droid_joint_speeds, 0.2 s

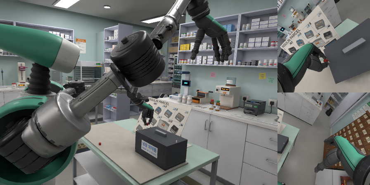R joints 135 16 -81 44 -95 99 -152, 568 -135 556, 0 0 -100, 100 0 0, 96, tips 15 -12 123, 21 106 124, 4 106 125, -13 107 122, -28 104 102. L joints 105 66 -98 102 63 -67 57, 571 325 177, 2 1 -100, -96 -26 -2, 3, tips 15 -33 124, 16 -58 126, 6 -44 65, -10 -43 57, -22 -41 52. Torso joints 284. Base. Camera 96 -665 523, 38 91 -15, 93 -38 4

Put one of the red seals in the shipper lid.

[0.00, 0.00, 0.00, 0.00, 0.00, 0.00, 0.00, 0.00, 0.000, 0.000, 0.000, 0.000, 0.000, 0.000, 0.000, 0.000, 0.000, 0.000, 0.000, 0.000, 0.000, 0.000, 0.000, -0.07, 0.05, -0.04, 0.15, -0.26, 0.10, 0.19, 1.00, 0.000, 0.000, 0.000, 0.000, 0.000, 0.000, 0.000, 0.000, 0.000, 0.000, 0.000, 0.000, 0.000, 0.000, 0.000, 0.000, 0.000, 0.000, 0.00]
